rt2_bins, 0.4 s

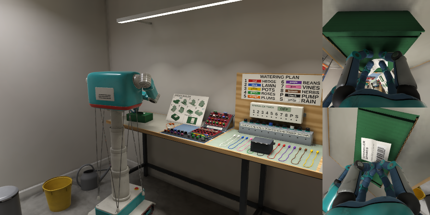R 419 72 978, 45 -2 -89, -77 50 -40, 0, tips 0 -7 120, 6 0 120, 0 7 120, -6 0 119. L 470 129 939, -1 -44 -90, 72 62 -30, 20, tips 0 16 123, 18 0 123, 0 -17 123, -18 0 123. Base. Camera -1503 -1261 1454, 86 47 -20, 48 -88 -2

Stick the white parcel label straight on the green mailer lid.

0 133 129 131 127 137 128 255 128 128 128 128 128 128 128 128 128 128 128 128 128 128 128 128 128 128 199 128 129 128 128 128 128 128 128 128 128 128 128 128 128 128
